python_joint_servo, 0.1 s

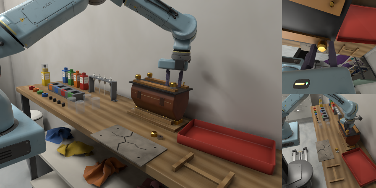R joints 10 49 -31 76 6 74 87, 605 -278 185, 0 1 -100, 46 -89 -1, 33. Torso joints 540. Base. Camera -27 -654 350, 72 63 -28, 67 -74 5
arm.servo_j([0.178, 0.849, -0.549, 1.322, 0.104, 1.294, 1.514])
arm.gripper.move(0.033)
torso.move(0.540)
base.move(0.000, 0.000, 0.000)

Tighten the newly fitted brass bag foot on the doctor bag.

arm.servo_j([0.240, 0.828, -0.409, 1.311, -0.002, 1.264, 1.104])
